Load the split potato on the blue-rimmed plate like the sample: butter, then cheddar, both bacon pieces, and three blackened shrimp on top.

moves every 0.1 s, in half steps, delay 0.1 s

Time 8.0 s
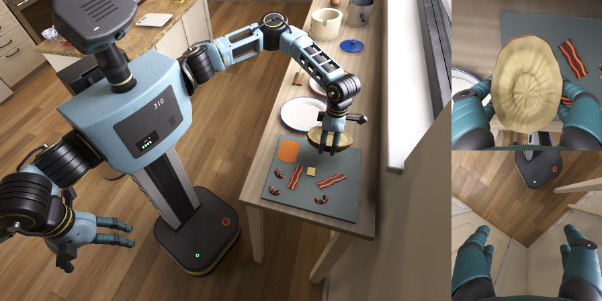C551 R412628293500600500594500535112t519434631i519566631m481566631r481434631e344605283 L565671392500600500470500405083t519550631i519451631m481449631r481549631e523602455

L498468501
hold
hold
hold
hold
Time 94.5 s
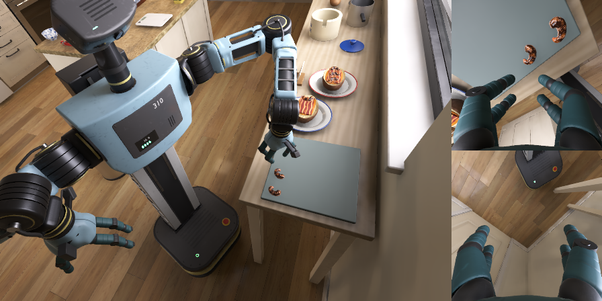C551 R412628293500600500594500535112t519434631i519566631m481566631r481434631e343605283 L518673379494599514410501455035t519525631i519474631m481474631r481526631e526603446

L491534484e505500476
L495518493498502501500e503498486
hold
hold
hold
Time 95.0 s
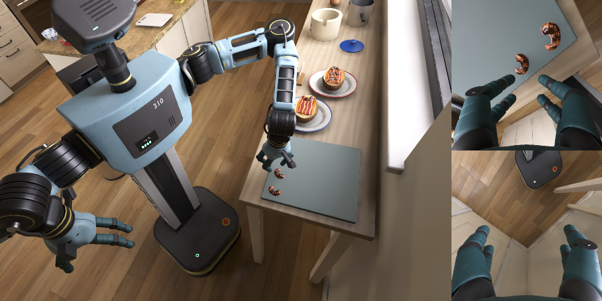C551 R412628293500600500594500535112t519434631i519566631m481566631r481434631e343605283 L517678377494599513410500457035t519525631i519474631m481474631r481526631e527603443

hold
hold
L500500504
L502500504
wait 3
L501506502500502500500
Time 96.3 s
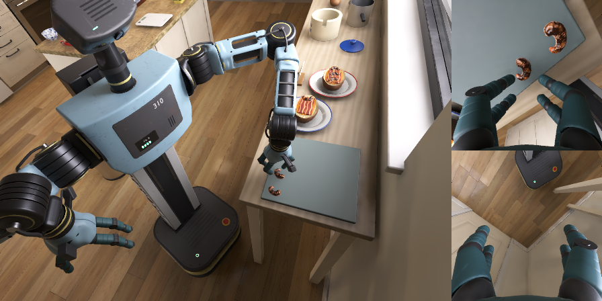C551 R412628293500600500594500535112t519434631i519566631m481566631r481434631e343605283 L518683377494599513408500462035t519525631i519474631m481474631r481526631e527605442

L501528502
L500518500
hold
hold
hold
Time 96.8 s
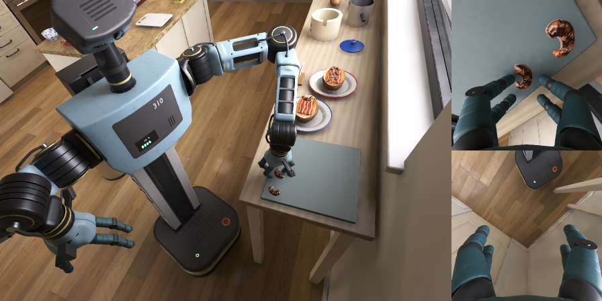C551 R412628293500600500594500535112t519434631i519566631m481566631r481434631e343605283 L519688376495599513407500464034t518525631i519474631m481474631r481526631e528607440

Lt500494500i500505500m500506500r500494500
Lt500488500i500511500m500512500r500488500
Lt500488500i500511500m500512500r500488500
Lt500494500i500511500m500507500r500494500
Lt500495500i500505500m500505500r500494500
Lt500498500i500502500m500501500r500498500
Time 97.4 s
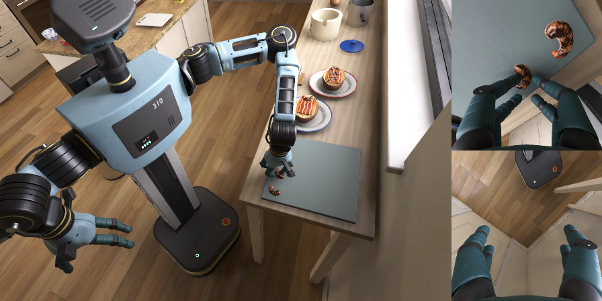C551 R412628293500600500594500535112t519434631i519566631m481566631r481434631e344605283 L519688376495599513407500464014t518515631i519485631m481485631r481515631e528607440

Lt500496498i500504498m500505498r500495498
Lt500495498r500496498
hold
Li500504499
Lm500501500
L500498504
L500492504500500500500
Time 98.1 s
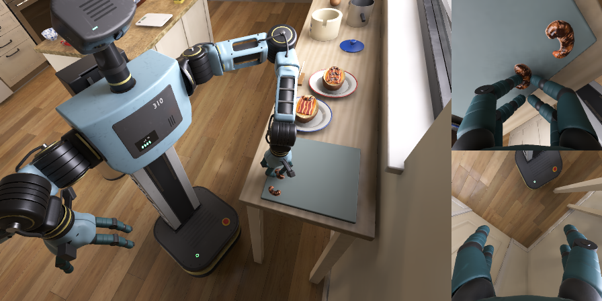C551 R412628293500600500594500535112t519434631i519566631m481566631r481434631e344605283 L519688376495599513407500464011t518513631i519486631m481491629r481509629e528607440

L499484503
L499474503
L498462501
L498452501
L498446501
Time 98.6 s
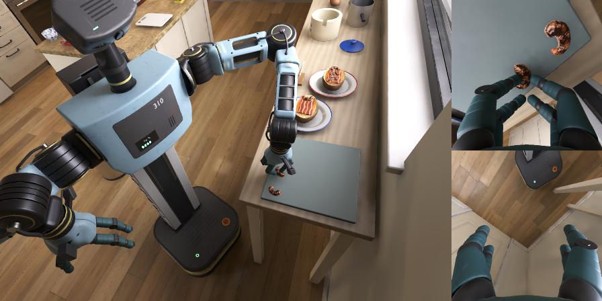C551 R412628293500600500594500535112t519434631i519566631m481566631r481434631e343605283 L519684376495599513407500464011t518512631i519485631m481491629r481509629e528606442

L499446503
L499456503
L499470503
L498482501
hold
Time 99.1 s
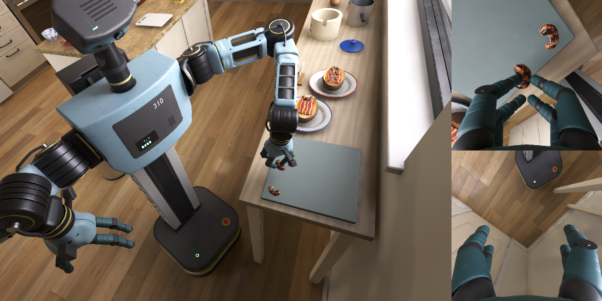C551 R412628293500600500594500535112t519434631i519566631m481566631r481434631e343605283 L519674376495599513407500464011t518512631i519485631m481491629r481509629e527603444

hold
hold
L503490507500498500500
L505480513500496500500
L511470526500492500500
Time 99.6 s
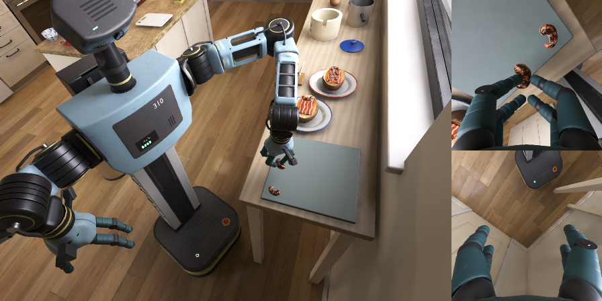C551 R412628293500600500594500535112t519434631i519566631m481566631r481434631e343605283 L519673377495599513407500464011t518512631i519485631m481491629r481509629e527603444

L516466539500488500500
L524472553500482500500
L532484567500478500500
L541494583500472500500
L547498597502468499500
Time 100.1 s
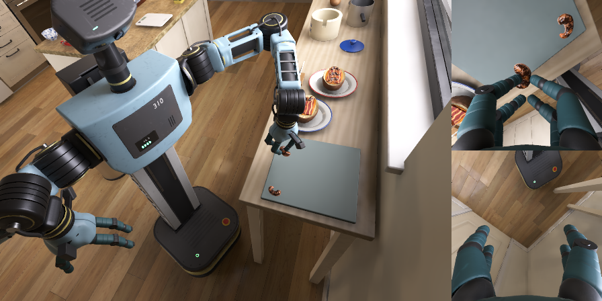C551 R412628293500600500594500535112t519434631i519566631m481566631r481434631e343605283 L524667387493599512412499453011t518512631i519485631m481491629r481509629e524603454

L553500612502462499500
L561500624502458499500
L565500635502454499500
L568500641502454499500
L567500639502454499500e430534562
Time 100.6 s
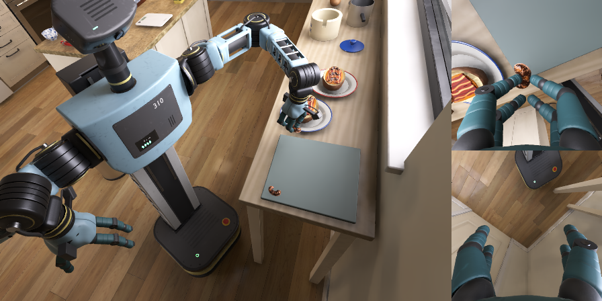C551 R412628293500600500594500535112t519434631i519566631m481566631r481434631e343605283 L537667412490599509430499429011t518512631i519485631m481491629r481509629e511609474

L562500632502456499500
L555500616502460499500
L550500603502466499500
L541498587502472499500
L535498572504476498500
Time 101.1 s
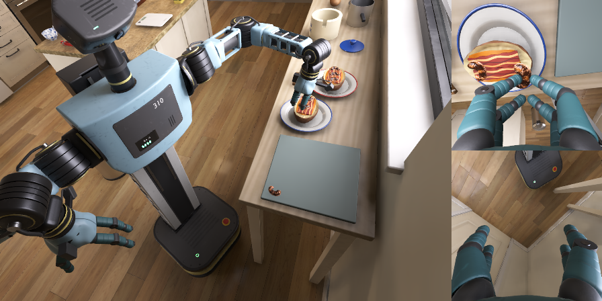C551 R412628293500600500594500535112t519434631i519566631m481566631r481434631e344605283 L549667438487599505454499411011t518512631i519485631m481491629r481509629e499615484

L526500556504480498500
L520504544502486499500
L512508528
L506512515501496497500e496506502
Le496506502
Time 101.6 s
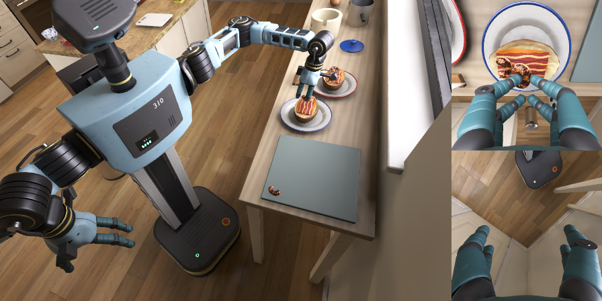C551 R412628293500600500594500535112t519434631i519566631m481566631r481434631e344605282 L554668448486599505465500406011t518512631i519485631m481491629r481509629e497615486

L499504503
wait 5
L497498499
hold
hold
hold
L496508500
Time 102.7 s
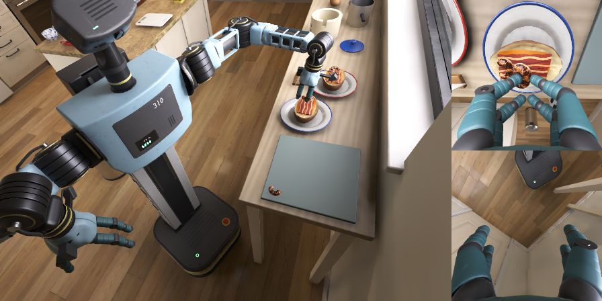C551 R412628293500600500594500535112t519434631i519566631m481566631r481434631e344605283 L554669448487599505465500406011t518512631i519485631m481491629r481509629e497616486

L496520500
L498530501
L498534501
L498528501
L498520501
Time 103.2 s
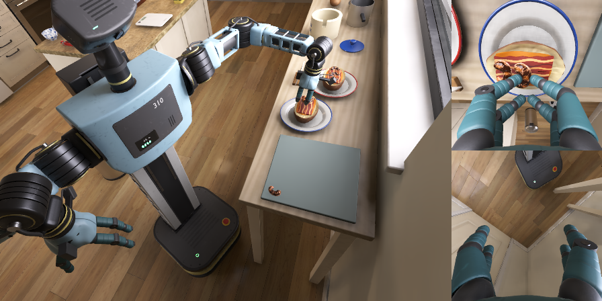C551 R412628293500600500594500535112t519434631i519566631m481566631r481434631e344605283 L554674448487599505465500406011t518512631i519485631m481491629r481509629e497616486

Lt501500500i500503499m500497501r500502501
Lt500504500i500498499m500493501r500507501
Lt500507500i500496500m500490501r500510501
Lt500506500i500495500
Lr500505501
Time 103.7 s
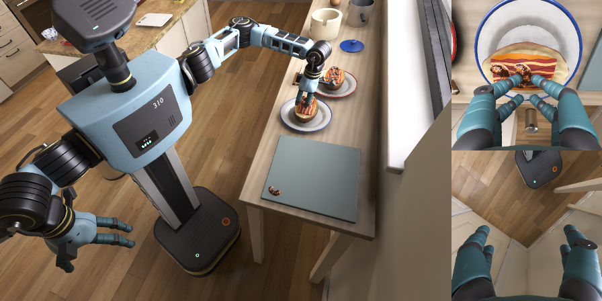C551 R412628293500600500594500535112t519434631i519566631m481566631r481434631e344605283 L554676448487599505465500406016t519516631i519484631m481486630r481514630e497616486

hold
hold
L498488501
L496478500t500506500i500494500m500493500r500506500
L492462492
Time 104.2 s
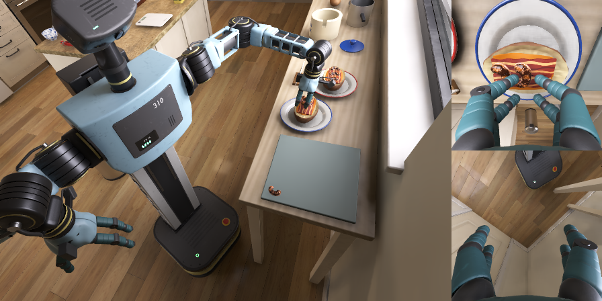C551 R412628293500600500594500535112t519434631i519566631m481566631r481434631e344605283 L554675448487599505465500406024t519520631i519480631m481481631r481519631e497616486

L489452483
L482456468498502501500e507504495
L475470456499504503500
L468484440501506502500r500501500
L460494426500508500500
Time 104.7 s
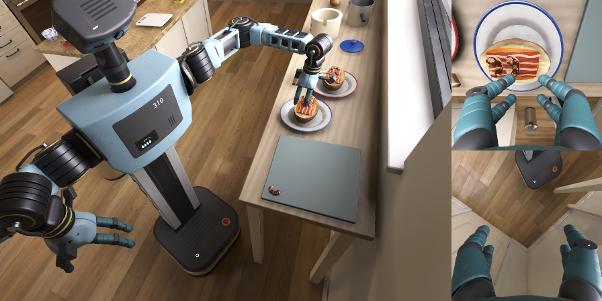C551 R412628293500600500594500535112t519434631i519566631m481566631r481434631e344605282 L551668442487599505464500407035t519525631i519474631m481474631r481525631e497616486

L453498409500510500500
L445498395498512501500
L437498381498512501500
L432498368498514501500
L426500360498514501500
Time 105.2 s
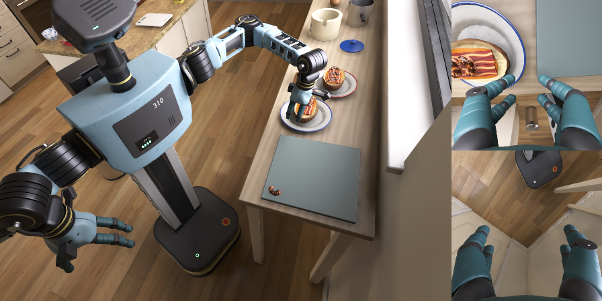C551 R412628293500600500594500535112t519434631i519566631m481566631r481434631e344605282 L541667421488599507457501410035t519526631i519474631m481474631r481526631e504613481

L424500354498514501500
L423500352498514501500e575458399
L424498354498514501500e571452386
L426498360498514501500e562454374
L430500369498514501500e550462371
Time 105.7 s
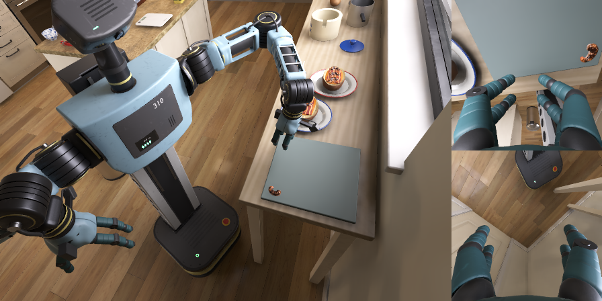C551 R412628293500600500594500535112t519434631i519566631m481566631r481434631e344605283 L524667386489599509446501416035t519526631i519474631m481474631r481526631e522603457

L435500382496512502500e536474379
L443502396496510502500e524482386
L452512412496508502500e515490401
L462526425496508502500
L469540441498506501500
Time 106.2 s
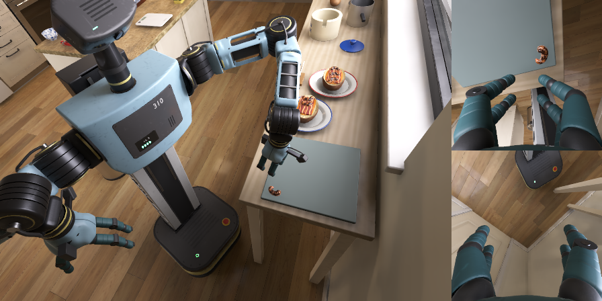C551 R412628293500600500594500535112t519434631i519566631m481566631r481434631e343605283 L514668366489599509440501420035t519526631i519474631m481474631r481526631e528599437

L477550455498504501500
L484544472
L492532486
L496518495
hold
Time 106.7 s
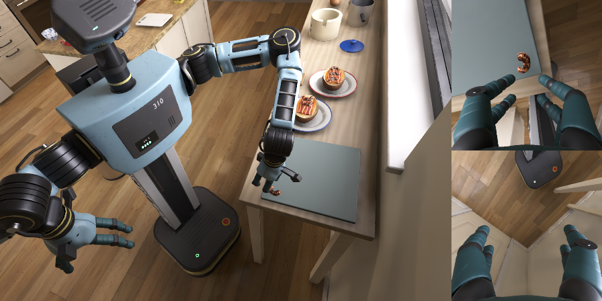C551 R412628293500600500594500535112t519434631i519566631m481566631r481434631e343605283 L510677358489599509438500421035t519526631i519474631m481474631r481526631e529602425

hold
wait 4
L502498504
hold
hold
hold
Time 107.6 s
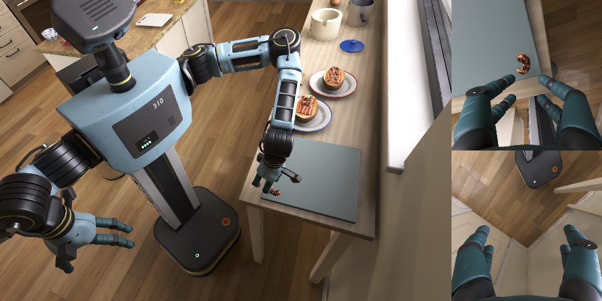C551 R412628293500600500594500535112t519434631i519566631m481566631r481434631e343605283 L510678358489599509438500421035t519526631i519474631m481474631r481526631e529602425

L501508502500502500500
L503518501500504500500
L505532502
L507542501500506500500
L507544501
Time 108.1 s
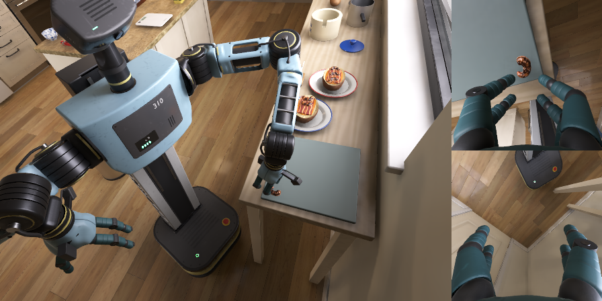C551 R412628293500600500594500535112t519434631i519566631m481566631r481434631e343605283 L511681358489599509437500422035t519526631i519474631m481474631r481526631e529603425

L505540502
L503528501497502499500
L501518502
hold
L499504503500500500500
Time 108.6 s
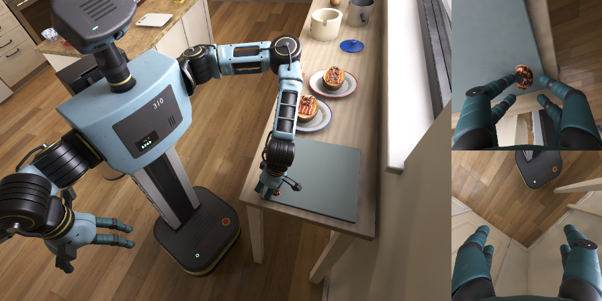C551 R412628293500600500594500535112t519434631i519566631m481566631r481434631e343605283 L512688357489599509435500424035t519525631i519474631m481474631r481526631e529606423

hold
Lt500495500i500505500m500505500r500494499
L499502503t500489500i500511500m500511500r500487499
Lt500489500m500511500r500488500
Lt500490500i500511500m500511500r500490500
Lt500498499i500504499m500504499r500496499
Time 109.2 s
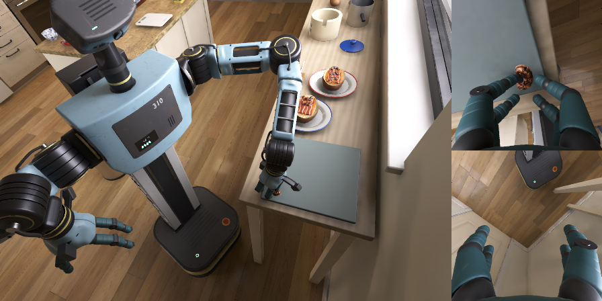C551 R412628293500600500594500535112t519434631i519566631m481566631r481434631e343605283 L512688357490599509435500424017t519516631i519483631m481484631r481515631e529606423

Lt500498500i500504499m500504499r500496499
Lt500498499i500504499m500503499r500497499
hold
hold
L499498503t500498500
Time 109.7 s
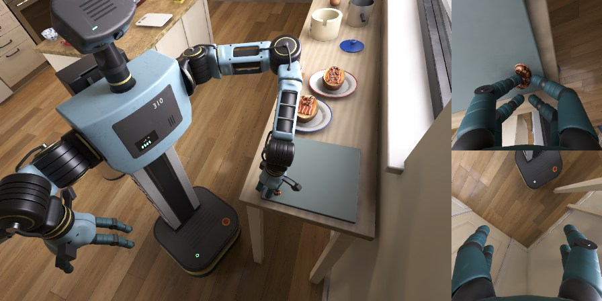C551 R412628293500600500594500535112t519434631i519566631m481566631r481434631e343605283 L512688357490599509435500424012t519514630i519486630m481489630r481510630e529606423

L499494503
L499484503
L499474503
L499462503t500497499r500499500
L499452503
L499446503i500504499
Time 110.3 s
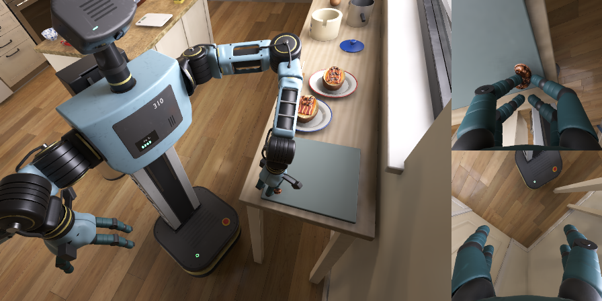C551 R412628293500600500594500535112t519434631i519566631m481566631r481434631e343605283 L512684358489599509435500424011t519513631i519486631m481490630r481510630e529605424

L499446503m500501500e497472503
L501456502e497474503
L499468503e498484501
L498482501
hold
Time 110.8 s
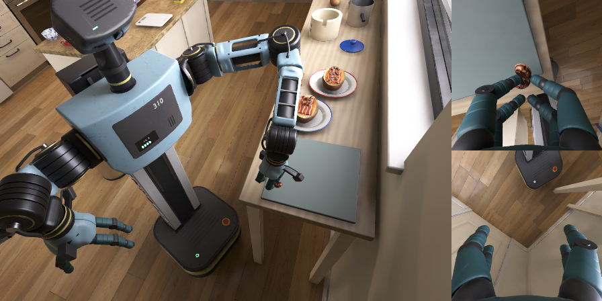C551 R412628293500600500594500535112t519434631i519566631m481566631r481434631e343605283 L512674358489599509435500424011t519513631i519486631m481490630r481509630e528600426

hold
hold
L503488507
L507478517500498500500
L513468531500496500500
L519466544500494500500
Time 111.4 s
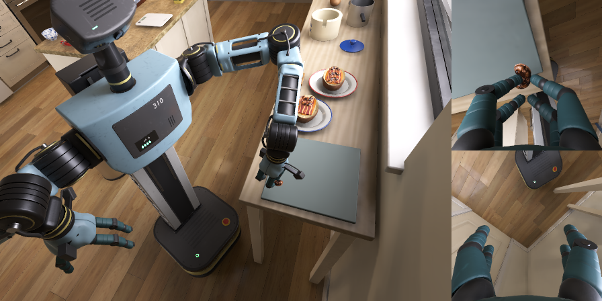C551 R412628293500600500594500535112t519434631i519566631m481566631r481434631e343605283 L512672358489599509435500424011t519513631i519486631m481490630r481509630e528599427

L528474562500492500500
L537486578500492500500
L546494595500490500500
L553498612500486500500
L560500629502484499500
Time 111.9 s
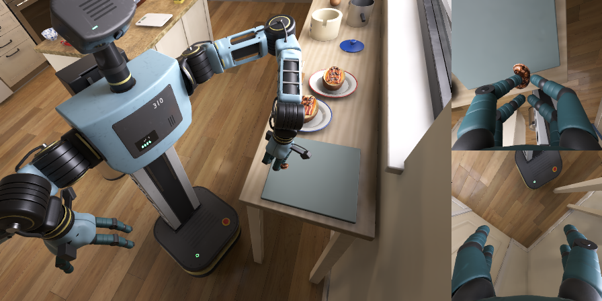C551 R412628293500600500594500535112t519434631i519566631m481566631r481434631e343605283 L519667372489599508440500420010t519513631i519486631m481490630r481509630e527600443

L566500643502482499500
L572500652502482499500
L574500656502480499500
L573500654502482499500
L568500647502482499500
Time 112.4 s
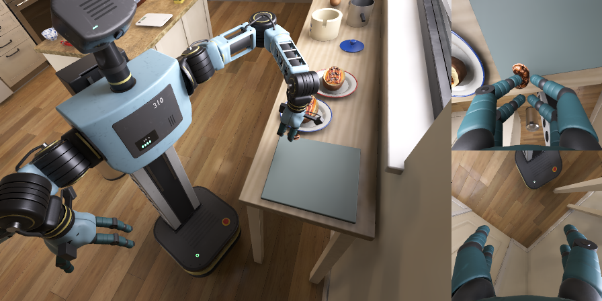C551 R412628293500600500594500535112t519434631i519566631m481566631r481434631e343605283 L533667401488599506451499413010t519513631i519486631m481490630r481509630e514608470

L563500634504484498500e438534554
L556500619504486500500
L547500602504488500500
L541500587502490499500
L531500569502492499500
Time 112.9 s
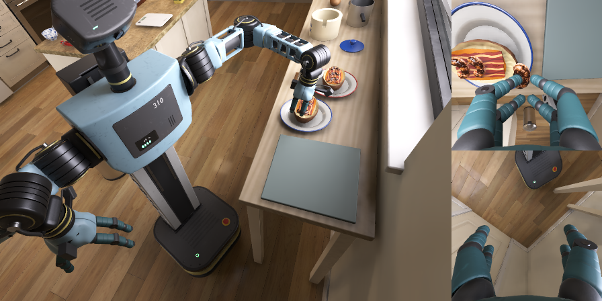C551 R412628293500600500594500535112t519434631i519566631m481566631r481434631e344605283 L546667429486599505461499408010t519513631i519486631m481490630r481509630e502614483

L522502552502494499500
L514508533
L508512518
L503510507
hold
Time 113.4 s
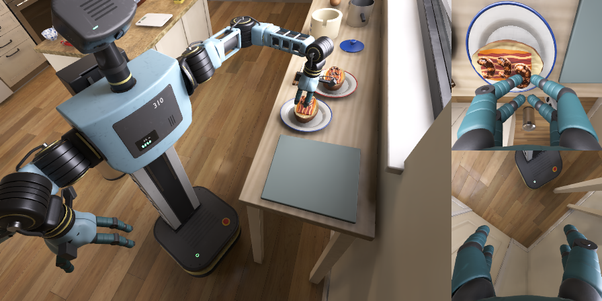C551 R412628293500600500594500535112t519434631i519566631m481566631r481434631e344605283 L551669440486599505465500406010t519513631i519486631m481490630r481509630e499615485

hold
hold
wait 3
L496498500
hold
hold
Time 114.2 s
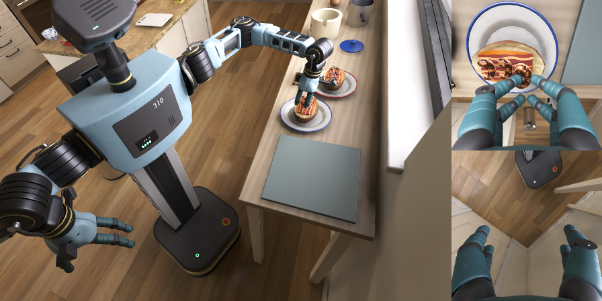C551 R412628293500600500594500535112t519434631i519566631m481566631r481434631e344605283 L552669440487599505465500406010t519513631i519486631m481490630r481509630e499615485

hold
L498500501
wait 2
L498508501
L498518501
L498530501
L498534501
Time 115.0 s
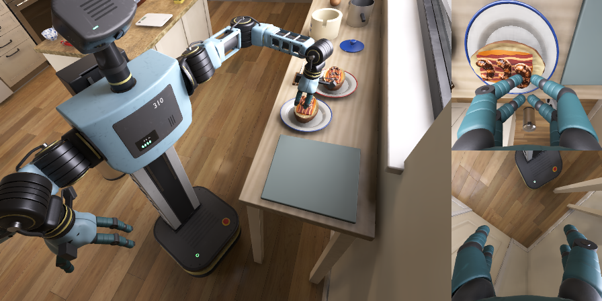C551 R412628293500600500594500535112t519434631i519566631m481566631r481434631e344605283 L552671440487599505465500406010t519513631i519486631m481490630r481509630e499615485

L498528501
L498518501
Lt500500499i500501499m500498500r500502500
Lt500504500i500497500m500493501r500507501
Lt500506500i500495500m500491501r500510501
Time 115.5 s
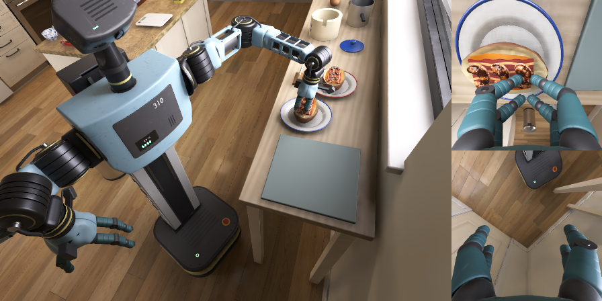C551 R412628293500600500594500535112t519434631i519566631m481566631r481434631e344605283 L552676440486599505465500406011t519513630i519486631m481490630r481509630e499615484

Lt500506501i500495500m500492501
Lt500503501
hold
hold
L498488501r500501500
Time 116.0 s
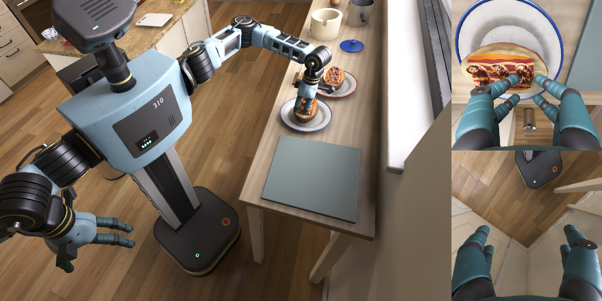C551 R412628293500600500594500535112t519434631i519566631m481566631r481434631e344605283 L552676440487599505465500406023t519519631i519481631m481481631r481519631e499615484

L496476502t500506499i500494500m500494500r500506500e496508502
L491452504t500518499i500482500m500482500r500518500
L485432506t500522500i500477500m500477500r500523500
L472418512500498500500t500517500i500482500m500482500
L459412515
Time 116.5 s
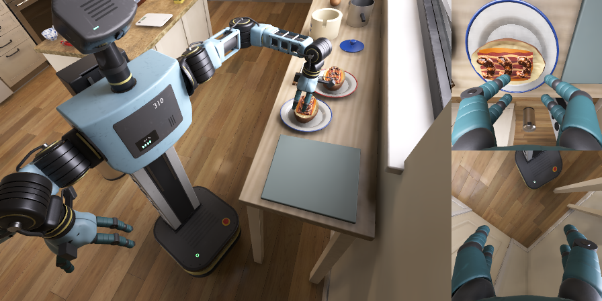C551 R412628293500600500594500535112t519434631i519566631m481566631r481434631e344605283 L550668441487599505465500406058t519538631i519464631m481464631r481536631e498616485

L449412519e472502516
L449420519e474492515
L459440515e478486514
L470462512e486490508
L483480507e492492506
